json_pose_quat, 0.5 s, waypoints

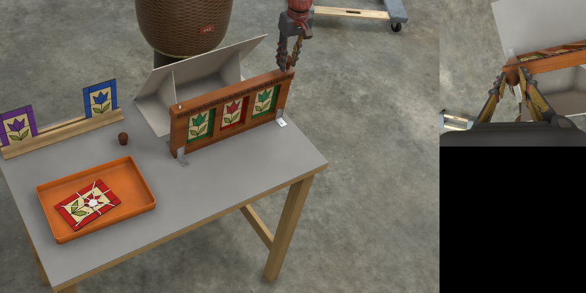R 622 57 250, 1 2 -100, -15 -99 -2, 29. Base. Camera 1642 -870 1354, -54 38 -75, 48 87 9
{"arm": {"position": [0.622, 0.057, 0.250], "rotation": [0.008, -0.997, 0.075, -0.007], "gripper": 0.029}, "base": [0.000, 0.000, 0.000]}

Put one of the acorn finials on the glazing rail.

{"arm": {"position": [0.622, 0.057, 0.240], "gripper": 0.000}}
